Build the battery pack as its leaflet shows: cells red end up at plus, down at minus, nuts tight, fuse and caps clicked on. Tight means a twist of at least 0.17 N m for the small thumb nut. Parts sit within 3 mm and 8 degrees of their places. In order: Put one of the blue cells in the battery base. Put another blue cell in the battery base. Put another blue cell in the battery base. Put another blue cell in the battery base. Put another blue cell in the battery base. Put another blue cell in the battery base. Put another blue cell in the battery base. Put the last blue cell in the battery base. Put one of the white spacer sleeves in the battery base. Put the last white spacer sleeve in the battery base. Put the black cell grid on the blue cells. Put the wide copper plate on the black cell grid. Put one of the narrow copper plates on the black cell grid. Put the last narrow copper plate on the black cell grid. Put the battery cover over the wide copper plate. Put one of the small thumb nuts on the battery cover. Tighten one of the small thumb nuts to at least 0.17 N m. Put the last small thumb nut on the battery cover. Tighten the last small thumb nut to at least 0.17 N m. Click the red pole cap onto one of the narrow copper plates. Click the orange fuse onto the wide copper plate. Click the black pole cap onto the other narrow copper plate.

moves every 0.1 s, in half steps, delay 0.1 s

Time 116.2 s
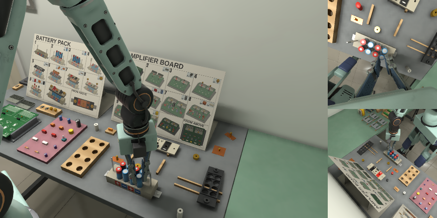C537 R486650364500600500597500523017e455502338

R500502500
R500500500
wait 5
R500500500500500500510
R500500500500500500505
hold
hold
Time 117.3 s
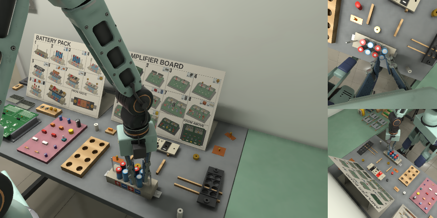C537 R486651364500600500597500523025e456503339

R500498500
R500486500
R496474504500500500506
R485476521
R470484544500498500500
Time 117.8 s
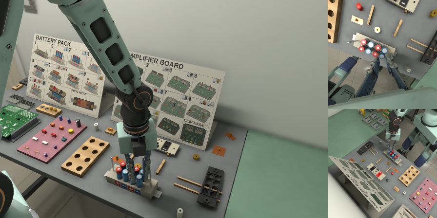C537 R486648365500600500597500523022e454501337

R456492569
R445494583500496500500
R439496590500496500500
R435498592500496500500
R437500594502494500500
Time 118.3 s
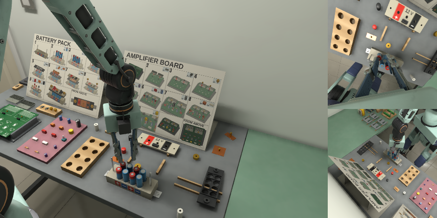C537 R474645383500600500597500526028e445502343

R437500596502494500500
R435500594500494502500
R435502594502494502500e464528542
R437504594502494500500
R437506592502496500500
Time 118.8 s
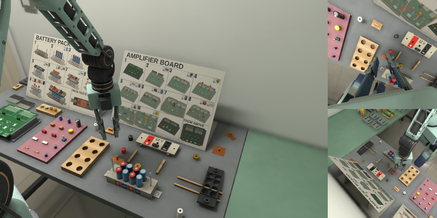C537 R456645409500600500595500531028e436509355

R437510594502496500500
R441516589502496500500
R446526579502496500500
R459530560
R476532537
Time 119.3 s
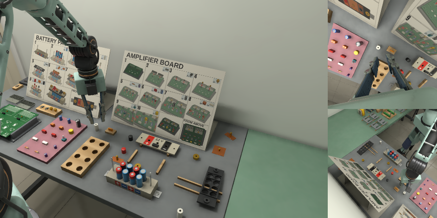C537 R439649433501600500594499535028e428521368

R489528517502498502500
R496518504
hold
hold
hold
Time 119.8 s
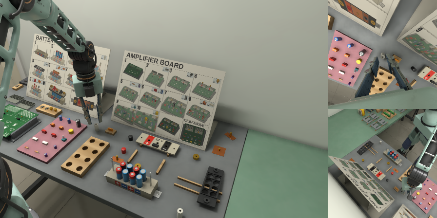C537 R436655438500600500593500535028e427527372

R502516502
R502530502
R502534502
R500526502
R500516500
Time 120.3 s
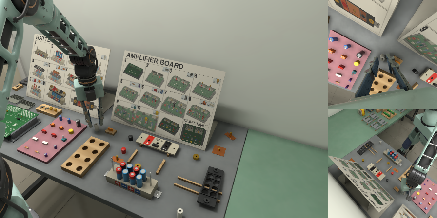C537 R436659438500600500593500536028e427530374

hold
hold
R500498500500500500480
hold
R500500500
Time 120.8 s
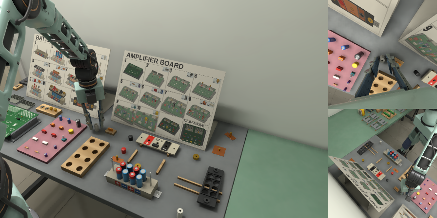C537 R436661438500600500593500536028e427531375

hold
hold
hold
R500496500
R500478498
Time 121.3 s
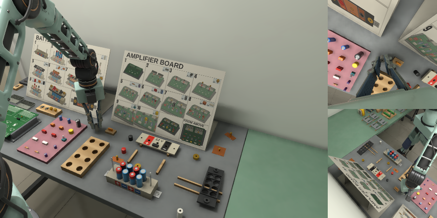C537 R436661438500600500593500535015e427531375

R502454496
R505430488500498500500
R513414475500496500500e497440454
R521416455500494500500
R529428438498492500500
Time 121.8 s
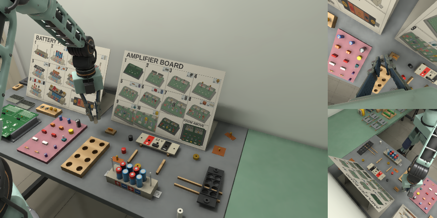C537 R438647435500600501593500537015e427521368

R536446422498490500500
R541462412498490500500
R541478410498490500500
R543490407498490498500
R545498403498490498500
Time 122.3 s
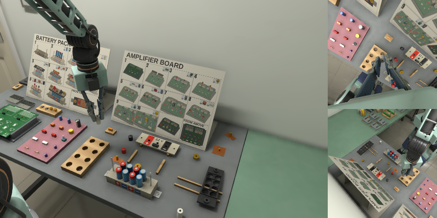C537 R447634414500600502589499545015e432505350

R545500403498490500500
R543502407498492500500
R541504412498494500500
R536504422498494500500
R529506438
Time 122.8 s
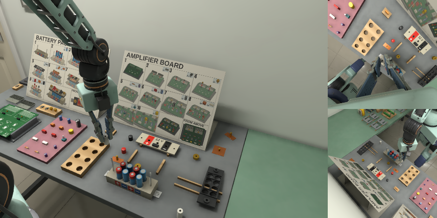C537 R459634389500600502585499552015e438497335

R518510461498498498500
R511514477
hold
hold
hold
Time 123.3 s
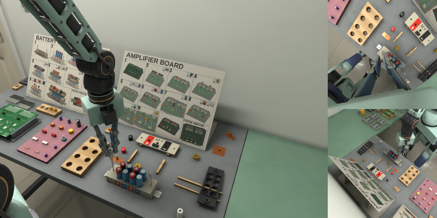C537 R464636379500600501584499554015e440496332

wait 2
R498502500
R498506502
R498508504
R498510504
R498510502
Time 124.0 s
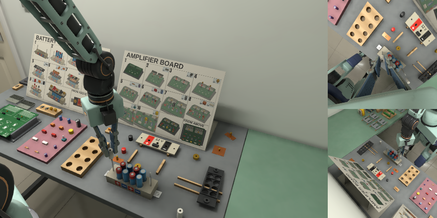C537 R463637379500600501584499554015e440497333

R500510500
R502508500
R500506500
hold
hold
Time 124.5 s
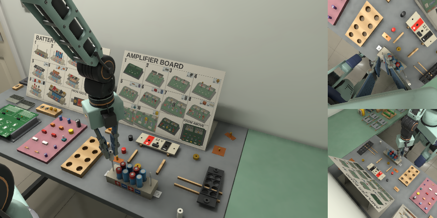C537 R463640380500600501584499554015e441498335

hold
R500514500e499508514
R500528500e501514526
R500536500
R500536498
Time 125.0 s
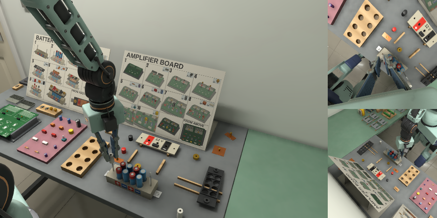C537 R463644380500600500584499554015e441499338

R500538500
R500536500
R500528500
R500520500500500500510
R500510500500500500506
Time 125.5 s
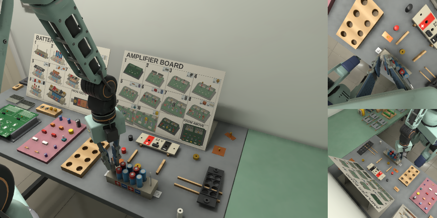C537 R463653380500600500584499554015e444504346

hold
hold
R500496500
R500484500
R502472498
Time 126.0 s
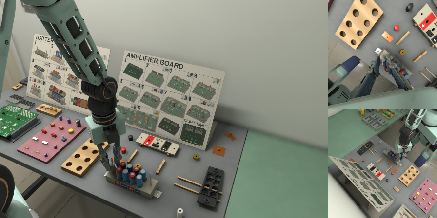C537 R463653380500600500584499554021e444504347

R509470485
R518474471500500500507
R537478450
R554484433
R566490426
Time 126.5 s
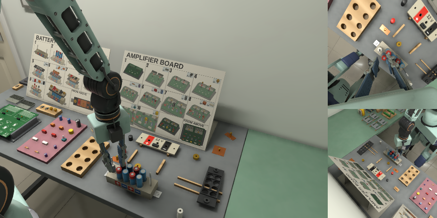C537 R469646371500600501584499554028e445500338

R572494428
R578498433
R585500439498500500500e539504484
R589502449e544510492
R592506455e548514493
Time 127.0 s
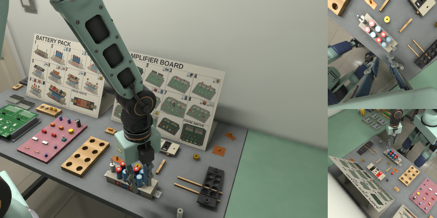C537 R491645353500600501584500554028e455498329

R594512461e556522499
R592518469e558526503
R581526479e556530507
R563532486e553532509
R536532494e539526510
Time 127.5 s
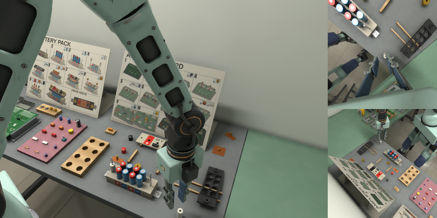C537 R515650345499600500584500554028e471504328

R516528497e525520509
R504516500e510510505
Re502502502
R500500500
hold
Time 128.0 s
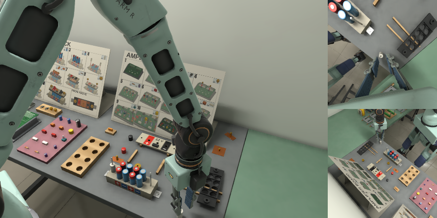C537 R518654344500600500584500554028e477509330

R498502500
R494514502
R490528505
R492534502
R496528500
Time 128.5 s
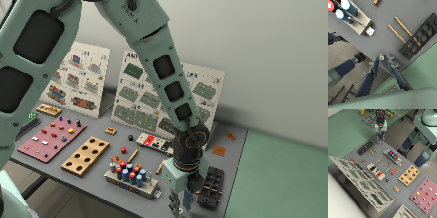C537 R517659345500600500584500554028e479510331

R498516500
hold
hold
R500500498500500500480
hold
R500500500
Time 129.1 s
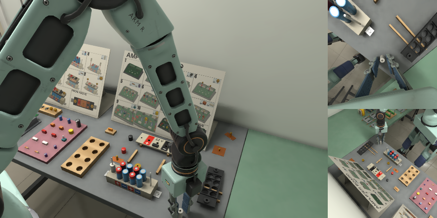C537 R516662345500600500584500554028e481513332

hold
hold
hold
R500496500
R500480500
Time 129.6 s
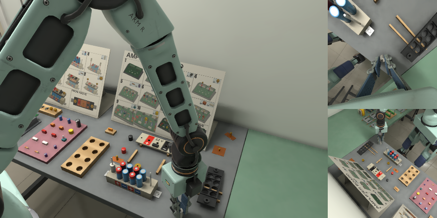C537 R516662345500600500584500554015e481513332

R498460500
R496434504
R492416508
R485412517500500502500
R475422523
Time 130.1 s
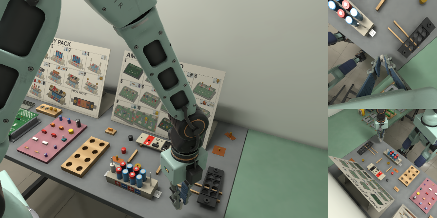C537 R515648346501600500584499554015e471504328

R466440532
R454460543
R445480553
R441496555e465496516
R447504551e475500519
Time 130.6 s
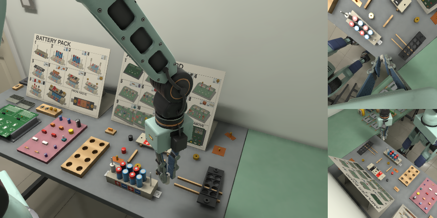C537 R505634355500600500584500554015e457497324

R456508541
R473512526
R487514513
R494510504
hold
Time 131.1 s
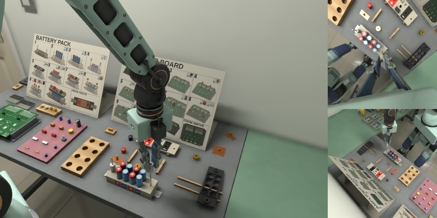C537 R495636365500600500584500554015e454498329

hold
hold
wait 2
R500504502
R500508504
R498510504500500498500
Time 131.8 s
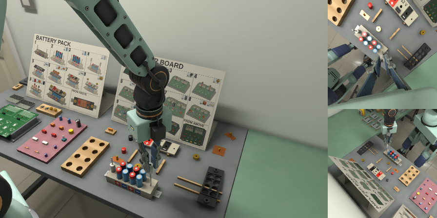C537 R495637365500600501584500554015e454498329

R498512502
R500512498
R502508500
R500504500
R500502500
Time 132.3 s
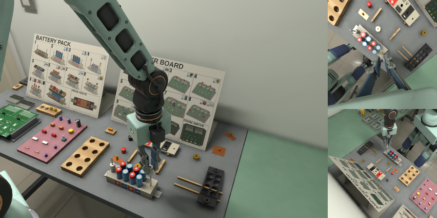C537 R495640365500600500584499554015e455499331

hold
hold
hold
R500512500
R500526500
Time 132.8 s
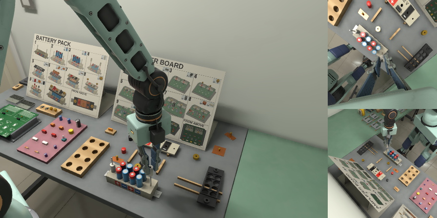C537 R495640365501600501584499554015e455499331

R500536500
R500538500
R500538500
R500536500
R498528500
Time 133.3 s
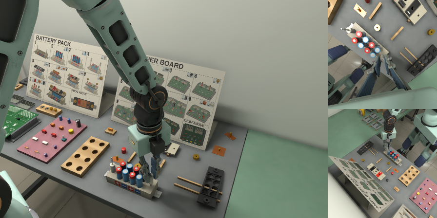C537 R495650365500600500584500554015e461504337

R498520500500500500510
R500510500500500500506
hold
hold
R500496500
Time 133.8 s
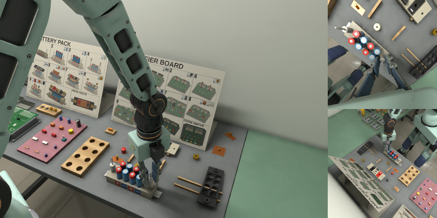C537 R495654365500600500584499554021e463506340

R500480500
R502460500500500500540
R512444501500506500540
R526438505500514500540
R546448507498522500540
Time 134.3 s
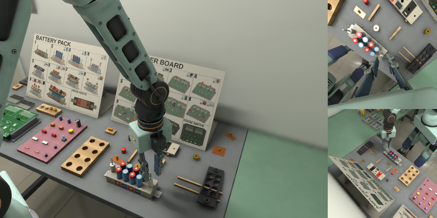C537 R496644366501600501586499551034e459502335

R563464510496528500532
R571482512496532500500e515518525
R575494512496536498500
R571500512496534498500
R569502510496534498500
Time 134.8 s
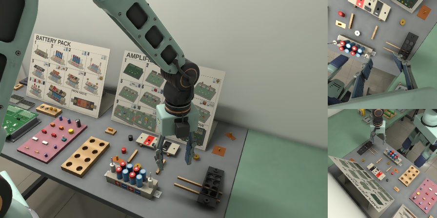C537 R514637369500600497597500525072e461504337

R567504508496536498500
R565506510498536500500
R567512510498534500500
R567520510496534498500
R563534510496534498500
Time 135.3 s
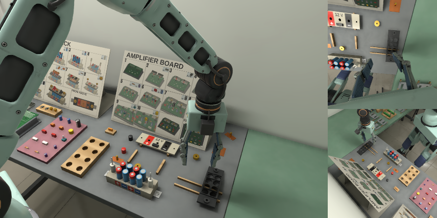C537 R532639371498600494600501491072e470513345

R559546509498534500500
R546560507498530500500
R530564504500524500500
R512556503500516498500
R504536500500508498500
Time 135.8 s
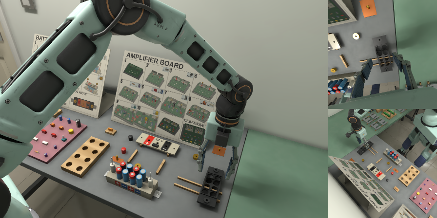C537 R544653373495600492593502465072e482530353

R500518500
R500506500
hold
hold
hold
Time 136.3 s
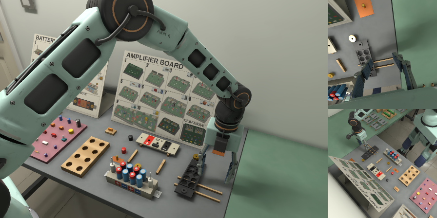C537 R544657373496600492593501463072e484533354

hold
R492490504
R481480511500502500500
R459482520500504500500
R444492529500508500500
R444500529498508498500e459486522
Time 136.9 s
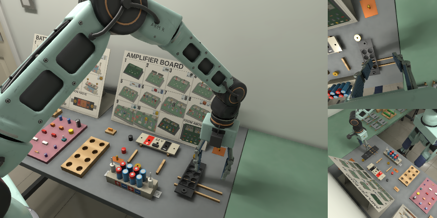C537 R540654376496600492592501461072e480529355

R453506525498506500500e467494522
R469512516500504500500
R486516507
R496510502
hold
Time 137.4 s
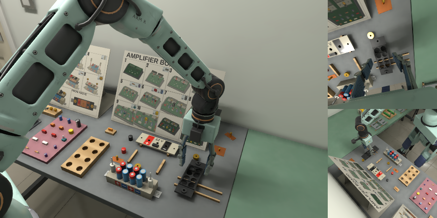C537 R529656381496600492590500457072e473528359

hold
hold
R498518500
R498536498
R498540496
R498528496502500500472
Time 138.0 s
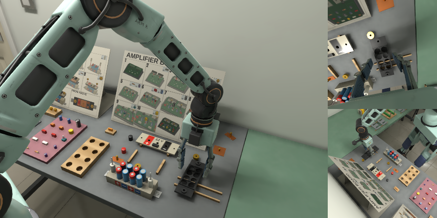C537 R529660381496600492590500457072e475530360

R498516498
hold
R500500500
hold
hold
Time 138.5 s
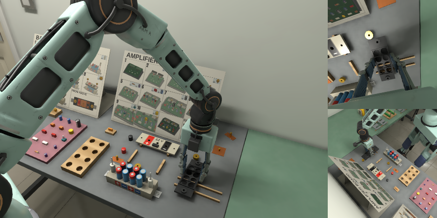C537 R529664381496600493590500457053e476532360

R500496500
R500480500500502498500
R498460500500506498500
R492432500500524500500
R482414501500546500500
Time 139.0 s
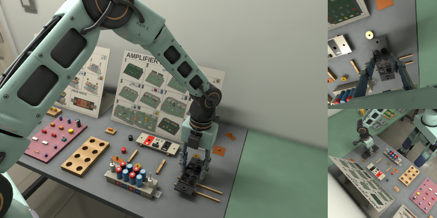C537 R529660381497600493589500455053e474529359

R466412502502564498500
R452426503502572498500
R440446503502576498500e431458492
R432466504502578498500e430466496
R426482502500578498500
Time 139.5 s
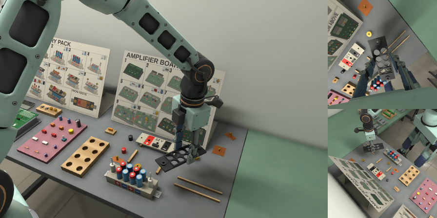C537 R518640381496600498549500413053e459515355

R422490502500578496500
R420498502500572496500
R422502502500566496500
R426504502498556498500
R436506502498542500500
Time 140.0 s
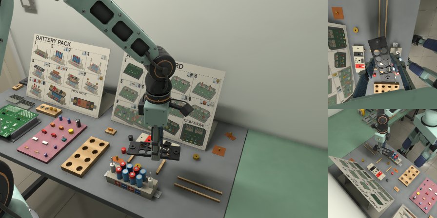C537 R497638382499600501482501402053e440508353

R454510503500528500500
R472510502500516500500
R488506501
hold
hold
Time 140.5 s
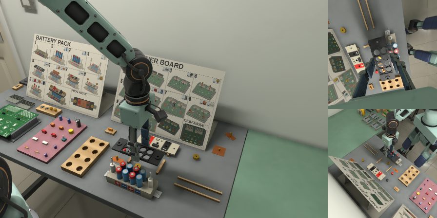C537 R486640382500600500459500409053e432507352

R500500500500500500500
R498500498
R493500486
R491500474
R486502463500500502500
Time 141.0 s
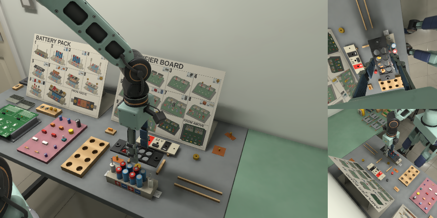C537 R485640380500600500459500409053e432506352

R482504457
R484504465500500502500e499490484
R491504476500500502500e500496492
R495504488e502500498
Re502500502
